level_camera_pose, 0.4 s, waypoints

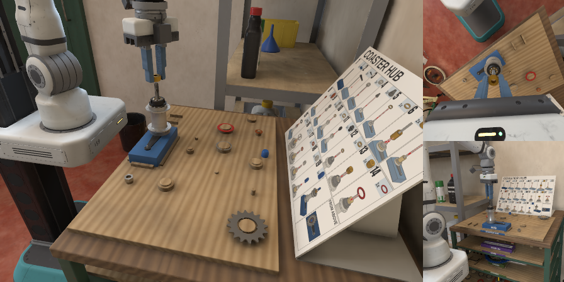R -123 188 588, 0 100 0, 66 0 75, 22. Camera 1241, 2 52 85, 100 -4 0
R469547397500600500566500575022

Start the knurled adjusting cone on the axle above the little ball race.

R469549397500600500567500574014
